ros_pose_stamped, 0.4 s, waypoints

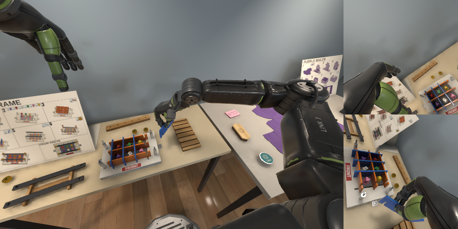R 463 -99 153, 1 -1 -100, 72 69 0, 1, tips 15 39 124, 24 54 125, 6 54 125, -10 42 56, -22 41 51. L 443 127 425, 0 0 -100, -100 0 0, 96, tips 15 12 123, 21 -106 124, 4 -106 125, -13 -107 122, -28 -104 102. Base. Camera 102 -25 551, 70 -22 -68, -29 -96 0
right_pose: {position: {x: 0.4628, y: -0.0994, z: 0.1530}, orientation: {x: 0.391, y: 0.920, z: -0.003, w: 0.004}}
right_gripper: {position: 0.0007}
right_thumb: {thumb_x: 0.0149, thumb_y: 0.0385, thumb_z: 0.1242}
right_index: {index_x: 0.0236, index_y: 0.0540, index_z: 0.1254}
right_middle: {middle_x: 0.0062, middle_y: 0.0545, middle_z: 0.1253}
right_ring: {ring_x: -0.0104, ring_y: 0.0421, ring_z: 0.0560}
right_little: {little_x: -0.0220, little_y: 0.0411, little_z: 0.0513}
left_pose: {position: {x: 0.4429, y: 0.1266, z: 0.4246}, orientation: {x: 0.707, y: -0.707, z: -0.001, w: 0.001}}
left_gripper: {position: 0.0960}
left_thumb: {thumb_x: 0.0151, thumb_y: 0.0120, thumb_z: 0.1231}
left_index: {index_x: 0.0211, index_y: -0.1057, index_z: 0.1242}
left_middle: {middle_x: 0.0040, middle_y: -0.1062, middle_z: 0.1253}
left_ring: {ring_x: -0.0125, ring_y: -0.1069, ring_z: 0.1215}
left_little: {little_x: -0.0281, little_y: -0.1044, little_z: 0.1022}
base: {forward: 0.0000, left: 0.0000, turn_left: 0.000}

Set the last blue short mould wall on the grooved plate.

right_pose: {position: {x: 0.4438, y: -0.0436, z: 0.1618}, orientation: {x: 0.175, y: 0.985, z: -0.005, w: 0.008}}
right_gripper: {position: 0.0000}
right_thumb: {thumb_x: 0.0161, thumb_y: 0.0483, thumb_z: 0.1205}
right_index: {index_x: 0.0224, index_y: 0.0488, index_z: 0.1235}
right_middle: {middle_x: 0.0062, middle_y: 0.0488, middle_z: 0.1222}
right_ring: {ring_x: -0.0106, ring_y: 0.0424, ring_z: 0.0558}
right_little: {little_x: -0.0215, little_y: 0.0411, little_z: 0.0512}
left_pose: {position: {x: 0.4430, y: 0.1270, z: 0.4242}, orientation: {x: 0.707, y: -0.707, z: -0.001, w: 0.000}}
base: {forward: 0.0000, left: 0.0001, turn_left: 0.000}
